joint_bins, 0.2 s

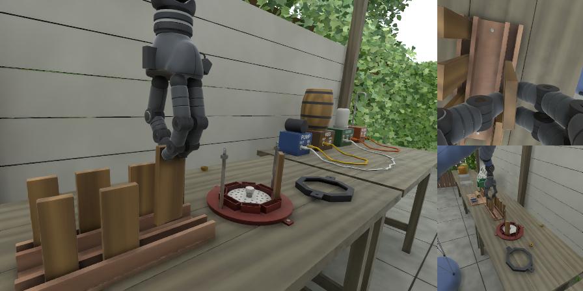R joints -31 131 26 127 -59 20 0, 595 -391 211, 0 1 -100, -89 45 0, 7, tips 0 -16 176, 15 14 178, -15 14 178. Torso joints 643. Base. Camera 409 -43 297, 27 -94 -20, -96 -29 6

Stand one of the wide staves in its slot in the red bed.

145 116 115 139 120 125 88 0 128 128 128 128 127 128 128 127 127 128 128 128 128
